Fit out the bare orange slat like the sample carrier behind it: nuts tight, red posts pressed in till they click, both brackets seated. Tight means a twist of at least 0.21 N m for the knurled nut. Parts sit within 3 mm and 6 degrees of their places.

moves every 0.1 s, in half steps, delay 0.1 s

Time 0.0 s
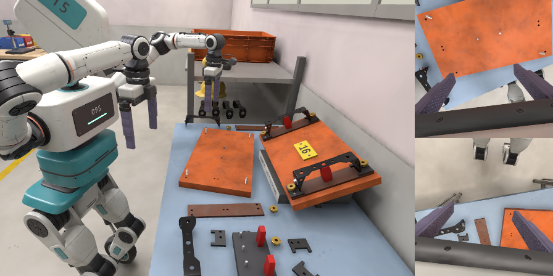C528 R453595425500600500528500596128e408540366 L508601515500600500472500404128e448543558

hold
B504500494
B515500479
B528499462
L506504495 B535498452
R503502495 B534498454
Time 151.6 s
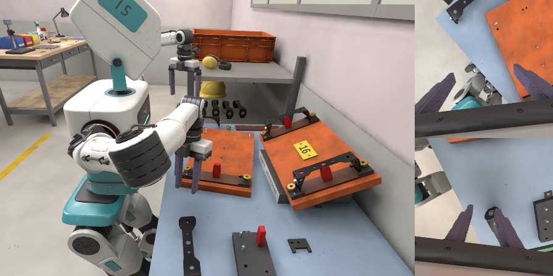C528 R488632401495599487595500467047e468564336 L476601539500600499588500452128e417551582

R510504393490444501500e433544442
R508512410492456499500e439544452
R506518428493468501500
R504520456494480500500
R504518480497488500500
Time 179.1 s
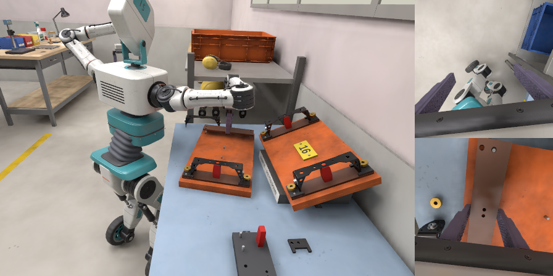C528 R534649551500600500481500402058e536577476 L385601634500600500593500538128e314551615

hold
R499496499
R499500499
R499508501
R499514501
R500514500
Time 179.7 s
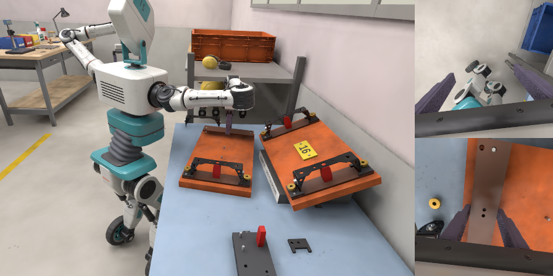C528 R534652551500600500481500402058e536578477 L385601634500600500593500538128e314551615

R500510500e501512499
R499504501e503516500
R500500500
hold
R499496499
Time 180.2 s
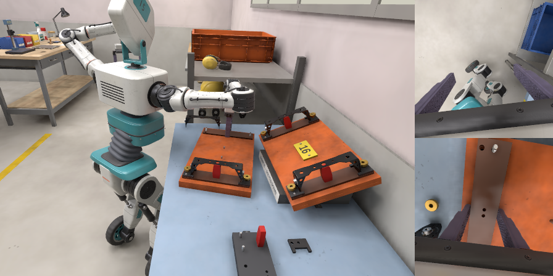C528 R534655551500600500481500402058e536580477 L385601634500600500593500538128e314551615

hold
hold
R499502499500500500513
hold
hold
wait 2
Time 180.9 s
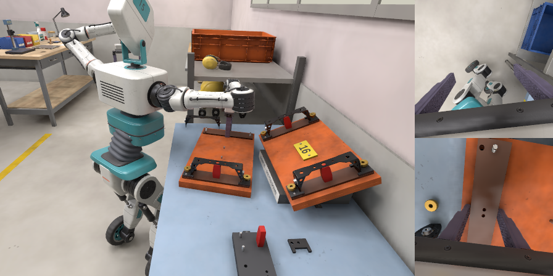C528 R534655551500600500481500402071e536580477 L385601634500600500593500538128e314551615

hold
hold
hold
R500490500
R503478500500500500506
R515462502
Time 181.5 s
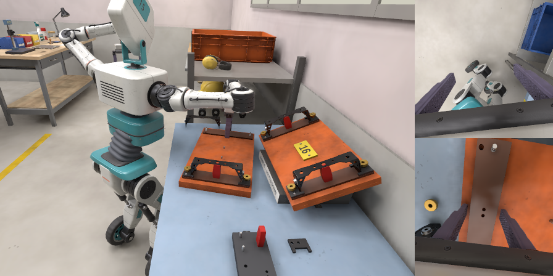C528 R534654551500600500481500402071e536580476 L385601634500600500593500538128e314551615

R532452506
R559456509
R584468511
R596482512500502500500
R600490510
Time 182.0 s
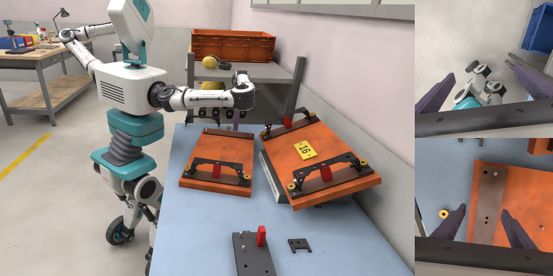C528 R549643553499600500481500402077e537577480 L385601634500600500593500538128e314551615

R601496512499502499500e508484539
R600502513500502497500
R600508513500502497500
R594516510500502497500
R576526510
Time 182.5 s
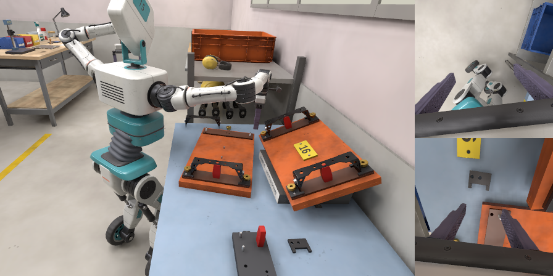C528 R576644556498600500479499402077e539575493 L385601634500600500593500538128e314551615

R555532508
R531528502
R514522501
hold
R501504501
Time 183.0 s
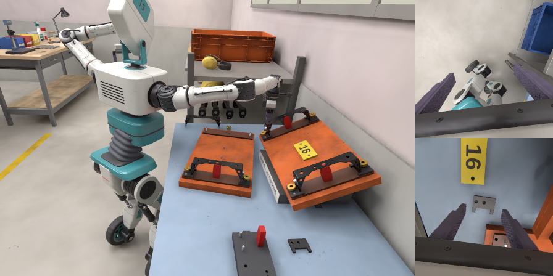C528 R586650558499600500478500402077e540577499 L385601634500600500593500538128e314551615

R500502500
hold
hold
hold
R503510500
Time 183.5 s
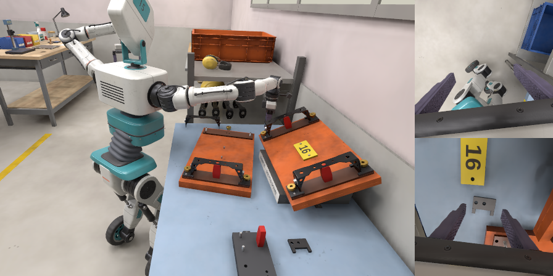C528 R586651558500600500478500402077e540578498 L385601634500600500593500538128e314551615

R503522500
R503538500
R503548500500498500500
R501542499
R500530500
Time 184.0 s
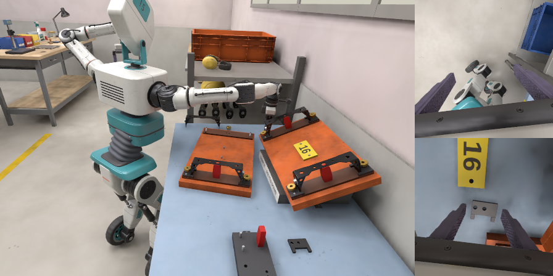C528 R587660558500600500479500402077e541581500 L385601634500600500593500538128e314551615

R500516500
R500504500
hold
hold
R500500500500500500460
R500500500500500500460
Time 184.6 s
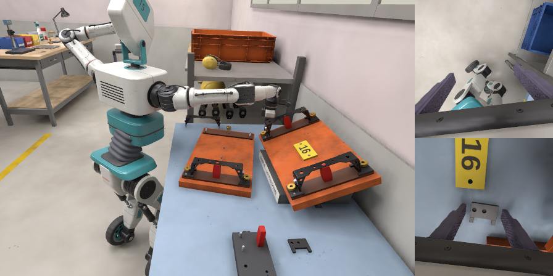C528 R587662557500600500479500402077e541582500 L385601634500600500593500538128e314551615

R500500500500500500460
R500500500500500500460
R500500500500500500460
R500500500500500500490
R500500500500500500490
R500500500500500500490
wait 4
R500494500
R500486500
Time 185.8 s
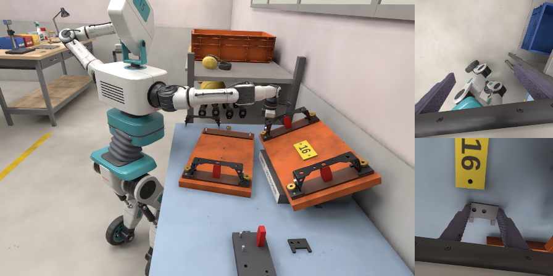C528 R587662557500600500479500402058e541582499 L385601634500600500593500538128e314551615

R499462499
R493438498
R478420490e493464477
R456416480499498501500
R433438469
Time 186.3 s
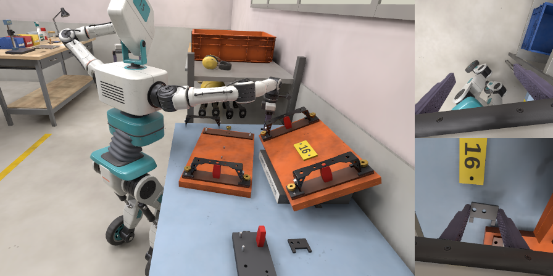C528 R584647556500600500480500402058e539575493 L385601634500600500593500538128e314551615

R417468461
R419490462500498503500
R431500467
R455508479
R475510490
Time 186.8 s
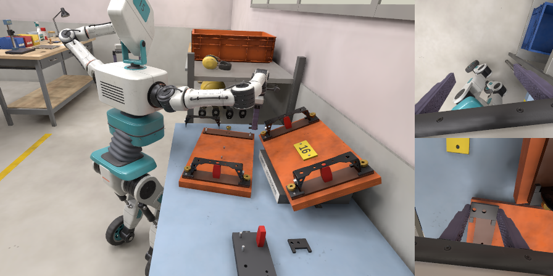C528 R564641547500600500481500402058e536578477 L385601634500600500593500538128e314551615

R489506496
R496502498500500500500
hold
hold
hold
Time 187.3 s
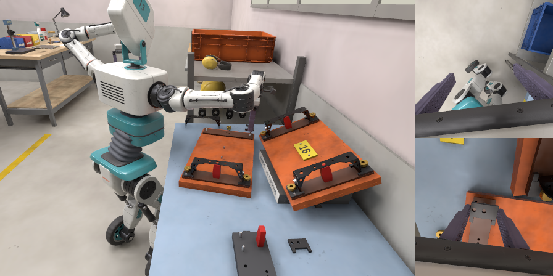C528 R562643546500600500481500402058e536579476 L385601634500600500593500538128e314551615

R500506500
R500514500
R499520499
R499522499
R500520500
R500516500
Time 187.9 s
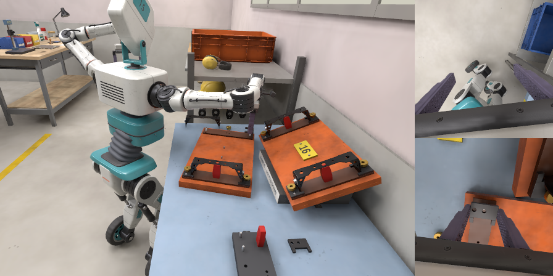C528 R562647546500600500481500402058e536580476 L385601634500600500593500538128e314551615

R500510500
R500506500
hold
hold
hold
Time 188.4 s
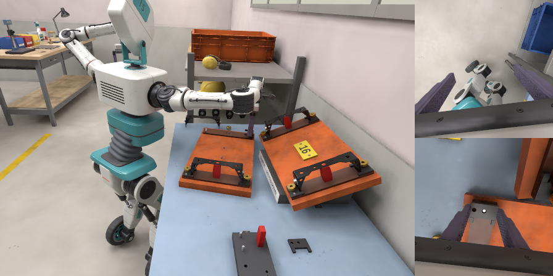C528 R562649546500600500481500402058e536581475 L385601634500600500593500538128e314551615

R500504500
R500508500
R500512500
R500514500
R500512500
R500508500
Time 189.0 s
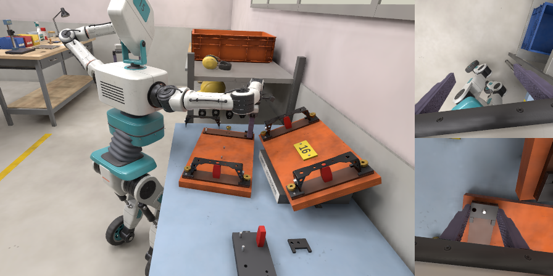C528 R562652546500600500481500402058e536581476 L385601634500600500593500538128e314551615

hold
hold
hold
R500502500500498500513
hold
hold
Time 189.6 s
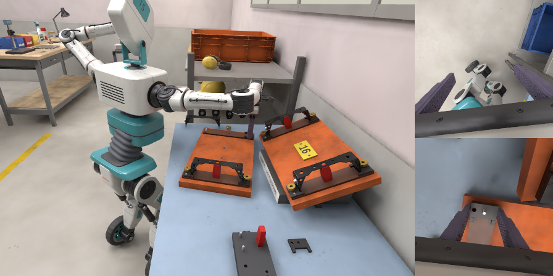C528 R562653546500600500482500402058e536582476 L385601634500600500593500538128e314551615

hold
hold
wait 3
R500490500
R503480500500500500504
R517466504499500496500
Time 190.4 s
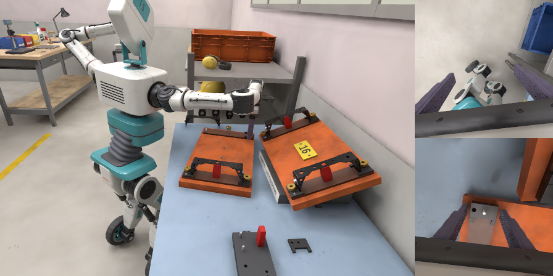C528 R562652546500600500482500402071e536581475 L385601634500600500593500538128e314551615

R532458509498500491500
R560464519498500486500e507474532
R586478525496498480500e510470547
R599488527494498476500
R600496529496498474500
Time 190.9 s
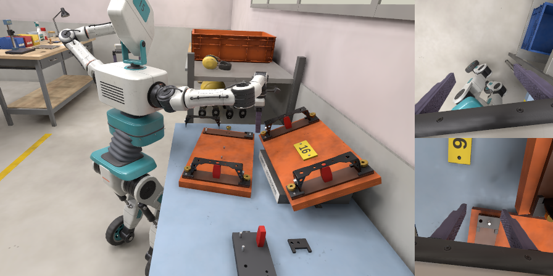C528 R578643550512599497483500402075e538575485 L385601634500600500593500538128e314551615

R603500529496498471500
R603500529496496471500
R599504530497496473500
R593510530497498476500
R576518523497498479500
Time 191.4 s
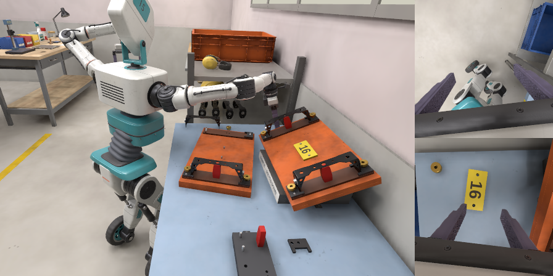C528 R605644558535593494485500401075e540575501 L385601634500600500593500538128e314551615

R556524515498498483500
R531524508
R514520504500500494500
hold
R501504501
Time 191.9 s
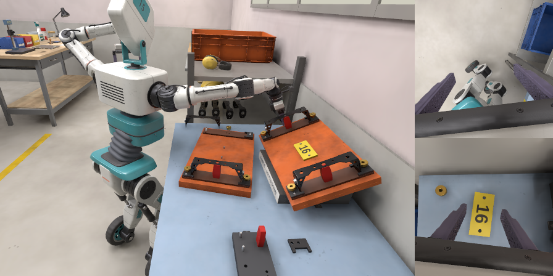C528 R615649561544589493485500401075e540578507 L385601634500600500593500538128e314551615

hold
hold
hold
R500510500
R500524500
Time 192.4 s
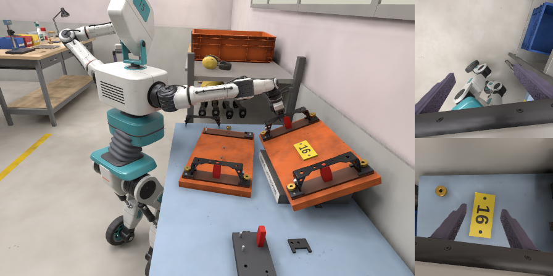C528 R615650561545589493485500401075e541578507 L385601634500600500593500538128e314551615

R501540499
R501548499e501512507
R500542500
R499528501
R500514500
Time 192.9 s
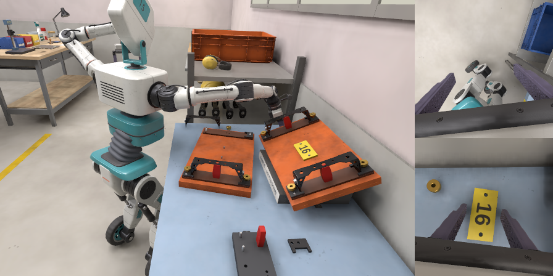C528 R616660561545589493485500401075e541582508 L385601634500600500593500538128e314551615

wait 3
R500500500500500500460
R500500500500500500460
R500500500500500500460
hold
R500500500500500500460
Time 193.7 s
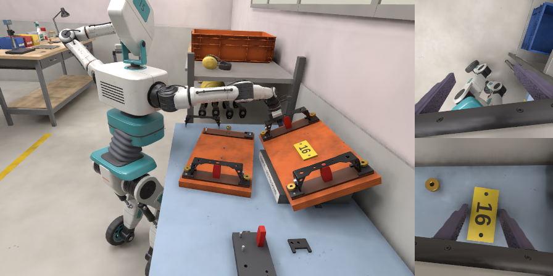C528 R616661561545589493485500401055e541582508 L385601634500600500593500538128e314551615

R500500500500500500490
R500500500500500500490
R500500500500498500490
hold
R500500500500500500500
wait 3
R500494500
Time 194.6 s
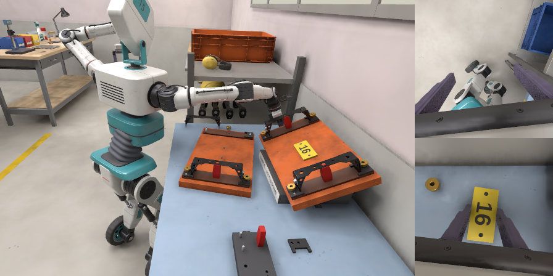C528 R616661561545589493486500401055e541582508 L385601634500600500593500538128e314551615

R500486500
R496460501500494500500
R491434502500488500500
R477412507500482500500
R461406513500476500500
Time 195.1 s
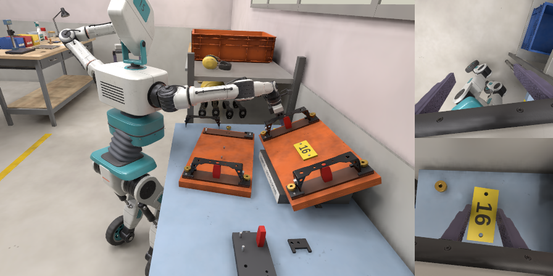C528 R613647562546589497494500400055e540577502 L385601634500600500593500538128e314551615

R438416520500470500500
R419432523499468501500
R405454525499466501500e490482455
R395470529500464503500e491488460
R390486530500464503500e493496468
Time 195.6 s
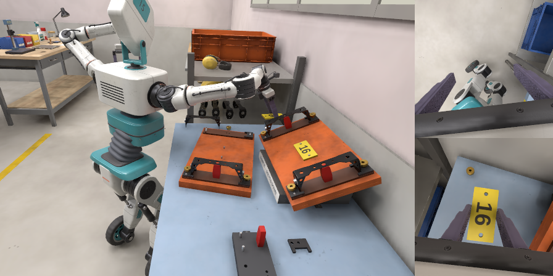C528 R591631568545589512525500403055e538571489 L385601634500600500593500538128e314551615

R389496531500464503500e495500473
R389500531500462503500
R388500530500462503500
R388502530499464501500
R386502531499466501500
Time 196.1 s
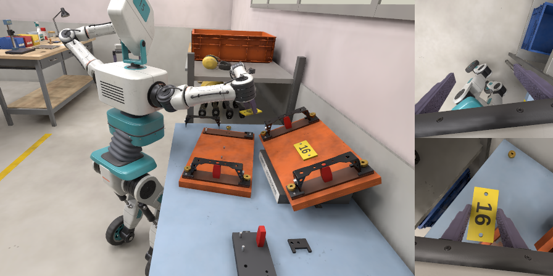C528 R560630576538589526557499418055e537572484 L385601634500600500593500538128e314551615

R386504531500468503500e499486511
R392506529501470501500e498480515
R406512524501476501500
R425520518500482503500
R454522511500488503500
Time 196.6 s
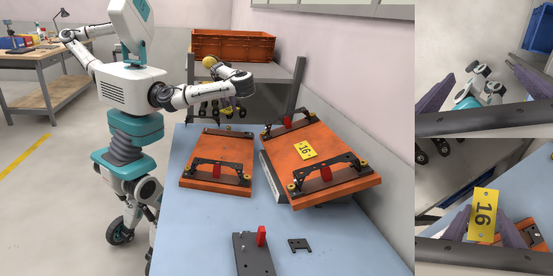C528 R534632583530589534575499434055e537568489 L385601634500600500593500538128e314551615

R477520507
R491512502500498500500
R497504500500498500500
hold
hold
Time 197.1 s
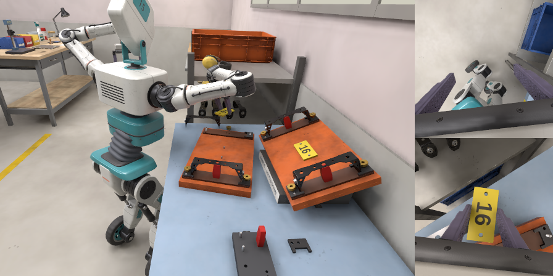C528 R531635584529589535577500437055e537569490 L385601634500600500593500538128e314551615

B496500498
B486500493
B472500486
B459501479
R499496496 B449501474
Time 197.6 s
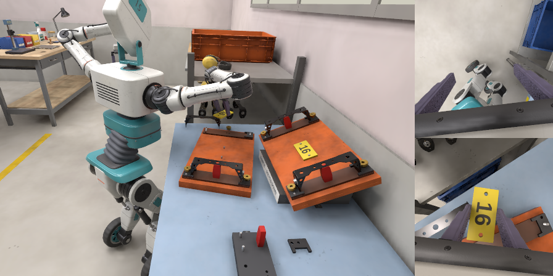C528 R526635571530589534575500433055e529569477 L382601626500600500594500534128e311551610

B444501471
B442502469
B443502470
B448501473
L501500501 B458501478
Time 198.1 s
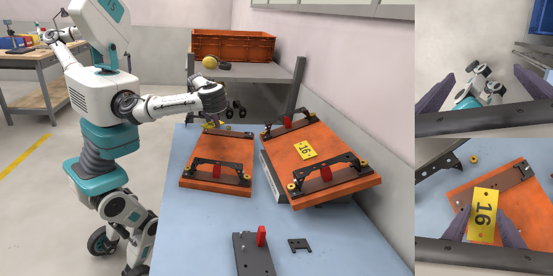C528 R509635534534589531567500426055e502569440 L372601605500600500597500523128e300551597

B471501484
L501502504 B485500492
B498500494
R503502503499500501500 B508500484
R501502501 L504502502 B516500467
